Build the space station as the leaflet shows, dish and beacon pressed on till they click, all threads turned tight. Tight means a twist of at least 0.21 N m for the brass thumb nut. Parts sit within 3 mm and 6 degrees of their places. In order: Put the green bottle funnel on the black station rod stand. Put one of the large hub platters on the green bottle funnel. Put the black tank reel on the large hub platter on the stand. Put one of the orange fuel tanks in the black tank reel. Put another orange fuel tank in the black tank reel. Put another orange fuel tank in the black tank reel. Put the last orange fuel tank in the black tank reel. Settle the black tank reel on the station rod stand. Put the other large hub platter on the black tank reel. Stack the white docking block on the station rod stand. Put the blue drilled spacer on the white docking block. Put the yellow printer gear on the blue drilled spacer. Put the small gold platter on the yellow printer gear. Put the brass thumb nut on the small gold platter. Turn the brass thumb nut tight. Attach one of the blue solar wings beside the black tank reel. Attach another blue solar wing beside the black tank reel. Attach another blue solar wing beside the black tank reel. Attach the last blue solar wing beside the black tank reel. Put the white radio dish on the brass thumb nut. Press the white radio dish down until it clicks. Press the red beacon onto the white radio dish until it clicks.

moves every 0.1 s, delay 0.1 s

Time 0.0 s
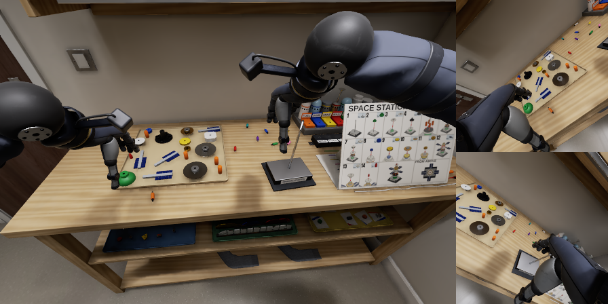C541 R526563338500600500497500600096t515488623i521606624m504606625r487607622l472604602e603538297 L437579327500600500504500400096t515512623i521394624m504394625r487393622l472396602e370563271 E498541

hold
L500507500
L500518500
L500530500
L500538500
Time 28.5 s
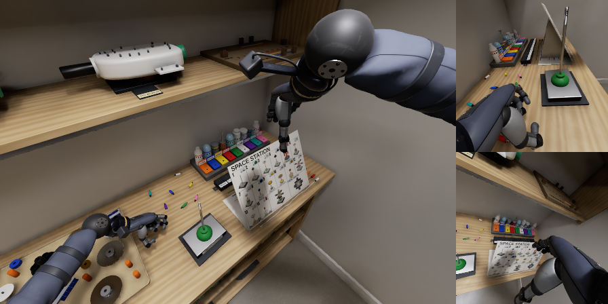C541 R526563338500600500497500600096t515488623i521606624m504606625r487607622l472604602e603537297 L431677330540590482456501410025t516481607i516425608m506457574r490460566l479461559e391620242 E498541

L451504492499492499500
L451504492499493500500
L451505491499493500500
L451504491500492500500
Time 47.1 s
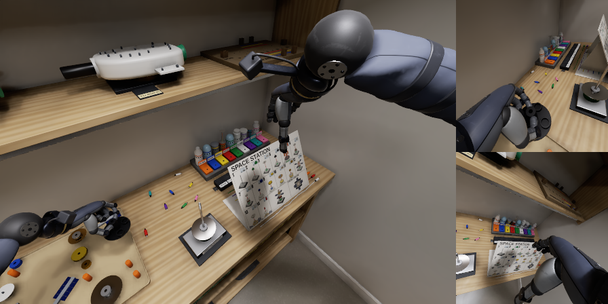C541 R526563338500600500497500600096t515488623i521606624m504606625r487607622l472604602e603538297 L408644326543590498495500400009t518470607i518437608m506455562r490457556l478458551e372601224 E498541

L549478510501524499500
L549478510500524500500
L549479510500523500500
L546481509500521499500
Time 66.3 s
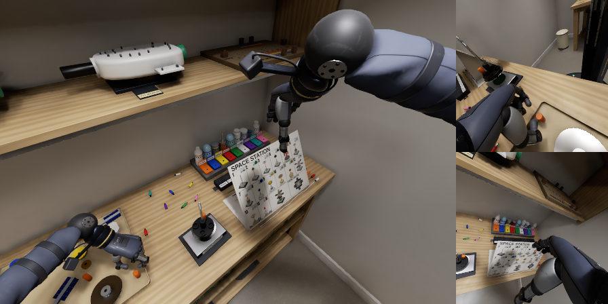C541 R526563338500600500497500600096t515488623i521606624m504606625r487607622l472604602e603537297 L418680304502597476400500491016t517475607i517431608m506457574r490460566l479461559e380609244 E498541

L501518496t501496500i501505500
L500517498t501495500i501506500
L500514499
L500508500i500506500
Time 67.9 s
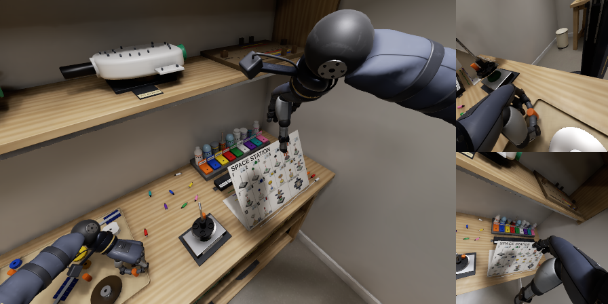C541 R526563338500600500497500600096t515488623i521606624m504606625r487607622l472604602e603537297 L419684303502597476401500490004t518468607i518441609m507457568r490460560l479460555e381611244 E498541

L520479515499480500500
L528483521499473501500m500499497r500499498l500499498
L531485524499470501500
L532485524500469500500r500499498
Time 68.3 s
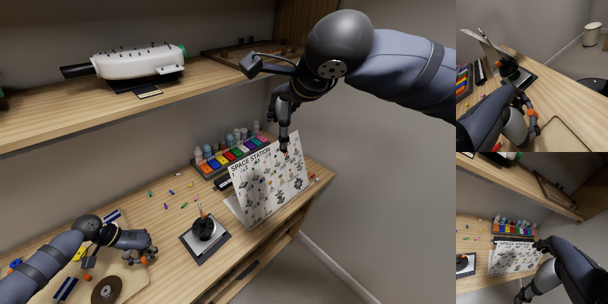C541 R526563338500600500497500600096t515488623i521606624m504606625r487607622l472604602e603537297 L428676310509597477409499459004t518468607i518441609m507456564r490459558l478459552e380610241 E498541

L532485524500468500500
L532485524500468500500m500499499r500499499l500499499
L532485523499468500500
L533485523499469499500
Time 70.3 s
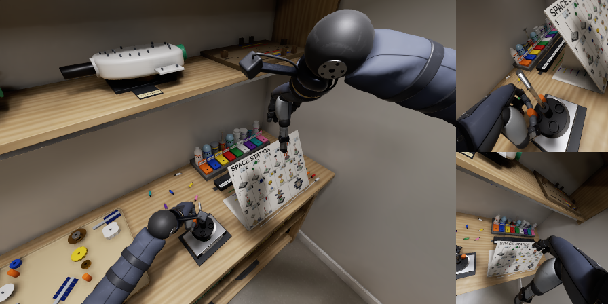C541 R526563338500600500497500600096t515488623i521606624m504606625r487607622l472604602e603537297 L467665338520598503509501400005t518468607i518441609m507455562r490458556l478458551e416633245 E498541

L500507500
L500505500
L500503500
hold
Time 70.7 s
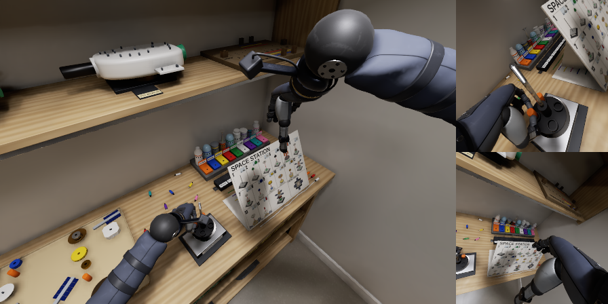C541 R526563338500600500497500600096t515488623i521606624m504606625r487607622l472604602e603537297 L467667338520598504509502400005t518468607i518441609m507455562r490458556l478458551e416633244 E498541

hold
hold
L500501500
L500502500t499497498i501507496r500499500
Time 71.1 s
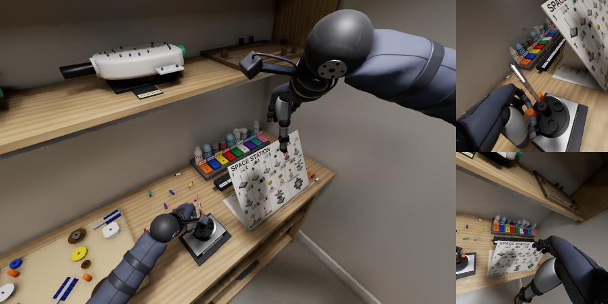C541 R526563338500600500497500600096t515488623i521606624m504606625r487607622l472604602e603537297 L467667338520598504509502400005t518468607i518441609m507455562r490458556l478458551e416633244 E498541

Lt500499499i501502499
Lt500501500i500499500r500501500
Lt500503500i500498500r500501500
Lt500504500i499497500
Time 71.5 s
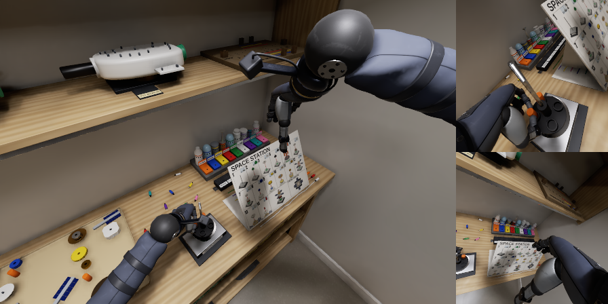C541 R526563338500600500497500600096t515488623i521606624m504606625r487607622l472604602e603537297 L467668338520598504509502400006t518469606i518439609m507455562r490458556l478458551e416633244 E498541

Lt500505501i499496500
Lt499506500i499492499m500501505r500500503l501502504
Lt499503500i499494499m500502507r500501504l500501503
Lm500501508r500501508l501502506
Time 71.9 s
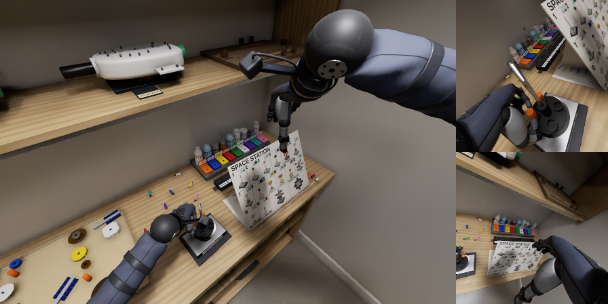C541 R526563338500600500497500600096t515488623i521606624m504606625r487607622l472604602e603537297 L467668338520598504509502400015t518475607i517433608m507456565r490458558l478459553e416633244 E498541

Lm500500506l500501503
L500499500m500500505l500500503
L500492500r500500502l500500502
L500484500
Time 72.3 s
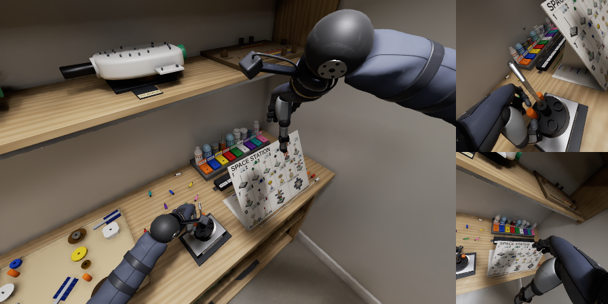C541 R526563338500600500497500600096t515488623i521606624m504606625r487607622l472604602e603537297 L467667338520598504509502400016t517475607i517431608m507456573r490459565l478460557e416633244 E498541

L499482500
L499485500l501500501
L500491500
hold
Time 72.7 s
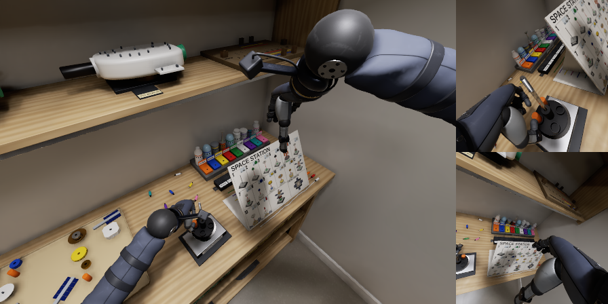C541 R526563338500600500497500600096t515488623i521606624m504606625r487607622l472604602e603537297 L466661338520598504509502400016t517475607i517431608m507457574r490459565l479461559e416633245 E498541

L500499500
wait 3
Lt500500501i500499502
Lt501505508i499492510
Lt500518516i497478516
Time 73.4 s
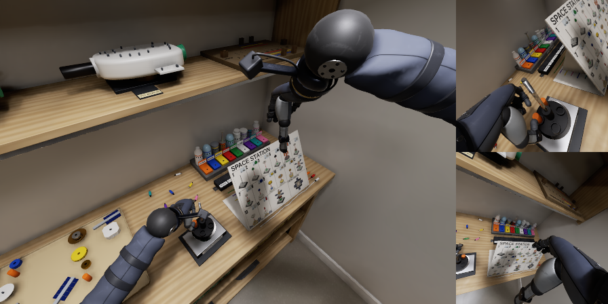C541 R526563338500600500497500600096t515488623i521606624m504606625r487607622l472604602e603537297 L466660338520598504509502400017t517475607i517430610m507457574r490459566l479461559e416633246 E498541

Lt499530515i498471513
Lt498530508i500477506
Lt499519501i501485499
Lt499509499i501494499
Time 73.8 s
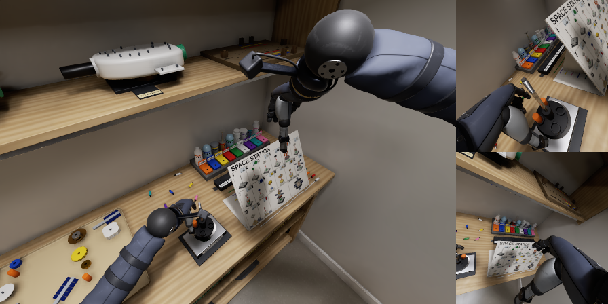C541 R526563338500600500497500600096t515488623i521606624m504606625r487607622l472604602e603537297 L466660338520598504509502400064t516507624i515399625m507457574r490459566l479461559e416633246 E498541

hold
hold
hold
L490502495499498503500t500489501i500508501
L478503490499496506500i500511501
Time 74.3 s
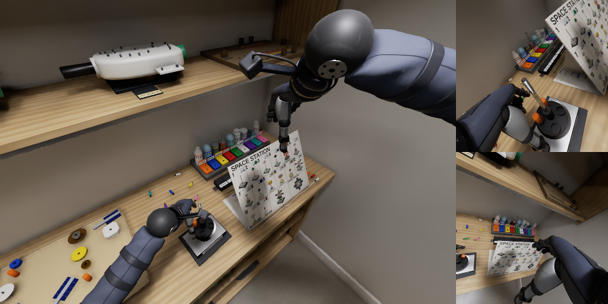C541 R526563338500600500497500600096t515488623i521606624m504606625r487607622l472604602e603537297 L466660338519598504509502400071t515512623i515395624m507457574r490459566l479461559e416633246 E498541

L467505486499494508500t500487501i500512501
L460506483498493510500t500488500i500508499
L456506481497492512500t500487500i500510499
L455506481497492512500t500488500i500511500
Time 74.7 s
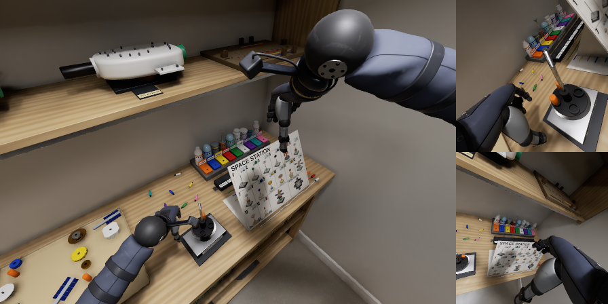C541 R526563338500600500496500600096t515488623i521606624m504606625r487607622l472604602e603537297 L451663331506600502518501402047t516495625i515410625m507457574r490459566l479461559e410632240 E498541

L456507481497492512500t500488500i500513500
L456507481497492512500t500490500i500512500
L456507481496492512500t500491500i500512500
L455507482496492512500t500493500i500505500
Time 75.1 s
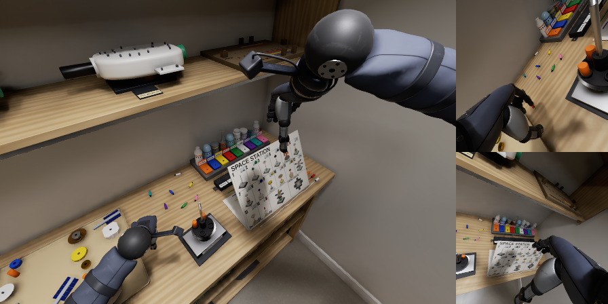C541 R526563338500600500497500600096t515488623i521606624m504606625r487607622l472604602e603537297 L430666322488599498530501405025t516481625i515425625m507457574r490459566l479461559e403629232 E498541

L455508482495492512500t500498500i500504500e483489489
L455508481495492512500i500501500
L455507482495492511500t500497499i500506499
L456508482494492511500t500498500i500501500
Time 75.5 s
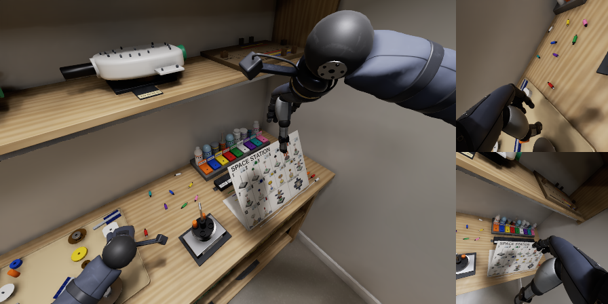C541 R526563338500600500497500600096t515488623i521606624m504606625r487607622l472604602e603538297 L410669314472595489541501409019t515477625i515430625m507457574r490459566l479461559e396625226 E498541

L455507482494492511500t500496499i500503499
L456507482494492511500t499500500i500499500
L456507483494493510500e487490496
L459507484494493510500e488490497
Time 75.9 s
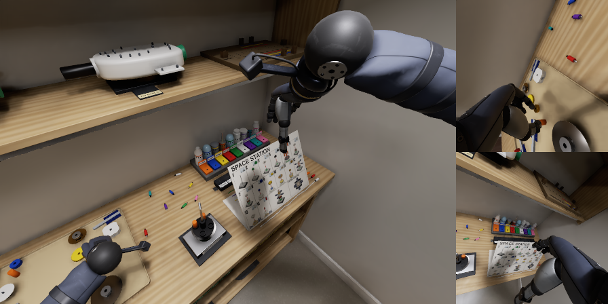C541 R526563338500600500497500600096t515488623i521606624m504606625r487607622l472604602e603538297 L391672306460588476551500414015t515474624i516433625m507457574r490459566l479461559e391621222 E498541

L467505487495494508500
L478504491496496505500
L489502495498498503500
hold
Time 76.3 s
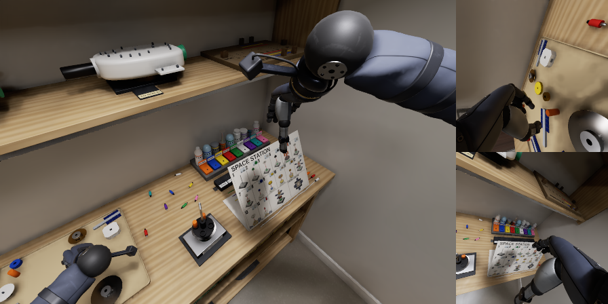C541 R526563338500600500497500600096t515488623i521606624m504606625r487607622l472604602e603538297 L378674301454583468557500418016t515475624i516432625m507457574r490459566l479461559e388618221 E498541

hold
hold
hold
L500509500
L500517500
